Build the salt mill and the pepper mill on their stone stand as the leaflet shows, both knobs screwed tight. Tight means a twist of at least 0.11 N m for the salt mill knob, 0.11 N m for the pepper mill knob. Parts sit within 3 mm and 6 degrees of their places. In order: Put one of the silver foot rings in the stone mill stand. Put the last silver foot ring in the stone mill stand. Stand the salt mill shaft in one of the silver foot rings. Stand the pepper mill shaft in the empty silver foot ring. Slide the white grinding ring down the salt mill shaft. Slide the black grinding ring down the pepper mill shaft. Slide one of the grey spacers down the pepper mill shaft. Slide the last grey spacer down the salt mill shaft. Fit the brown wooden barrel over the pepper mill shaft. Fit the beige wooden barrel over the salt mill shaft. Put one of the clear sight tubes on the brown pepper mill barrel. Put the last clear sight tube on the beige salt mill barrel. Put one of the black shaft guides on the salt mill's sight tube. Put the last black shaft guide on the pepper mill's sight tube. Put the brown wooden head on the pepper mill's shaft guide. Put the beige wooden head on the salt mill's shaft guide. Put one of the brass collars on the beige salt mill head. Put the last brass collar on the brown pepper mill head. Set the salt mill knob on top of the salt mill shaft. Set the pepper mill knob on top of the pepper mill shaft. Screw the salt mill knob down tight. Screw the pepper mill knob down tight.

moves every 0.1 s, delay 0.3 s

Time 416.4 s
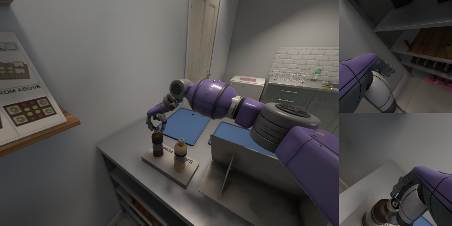C528 R488582363500600500405500532031t515524624i524569625m507570626r490541566e563541306 L446694286500600500539500408096t515512623i521394624m504394625r487393622e451612196 E494529

R500500500501488500500
hold
R501500500500499499500
hold
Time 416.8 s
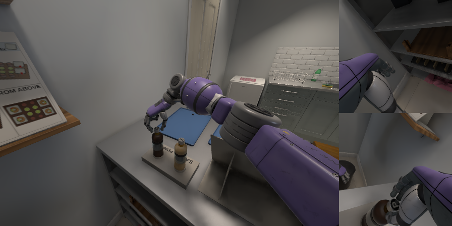C528 R488582363499600500401499484031t515524624i524569625m507570626r490541566e545540306 L446694286501600500539500408096t515512623i521394624m504394625r487393622e451612196 E494529

hold
Rt500503500i500497500m500495499
R500500501500501500500t500508500i500496500m500494499
Rt500509500i500496500
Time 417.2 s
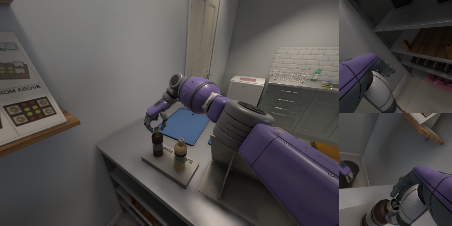C528 R488582363500600500402500480031t515524624i524569625m507570626r490541566e542539306 L446694286501600500539500408096t515512623i521394624m504394625r487393622e451612196 E494529

R500500500t500503500i500496500m500495500
Rt500497500i500496500m500501500
R500500500500501500500i500495500
R500500500500504500500t500505499i500500499m500499499
